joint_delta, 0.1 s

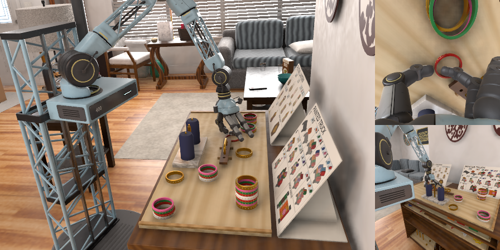R joints -57 51 -25 111 35 21 41, 569 350 26, 11 -6 -99, 84 -53 13, 14, tips 0 -20 158, 30 123 159, 0 17 160, -30 125 157. Torso joints 574. Base. Camera 1045 -1046 723, -41 82 -40, 91 41 -7

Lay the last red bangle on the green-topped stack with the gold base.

R506508508497504492497499t500501500i500502498m500500500r500500500 B500500500
